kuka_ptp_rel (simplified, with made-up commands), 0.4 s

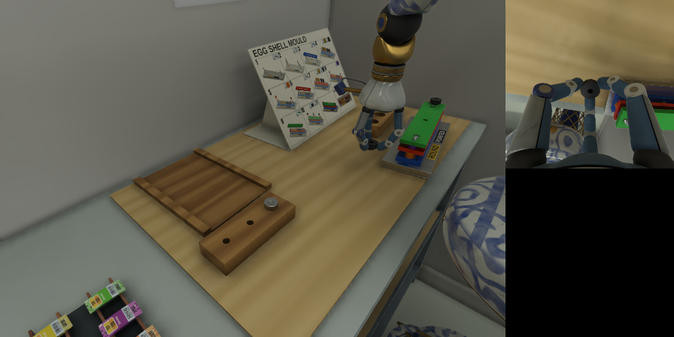R joints -29 26 -44 126 30 38 72, 420 -54 99, 1 1 -100, -31 -95 -1, 25, tips 0 -20 146, 19 10 146, -17 10 146. Torso joints 550. Base. Camera 203 545 425, 60 -58 -55, -72 -69 -5

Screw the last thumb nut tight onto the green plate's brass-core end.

PTP_REL {A1 7.50, A2 -7.80, A3 -1.80, A4 3.80, A5 -8.81, A6 0.85, A7 -18.81}
GRIP(10.0)
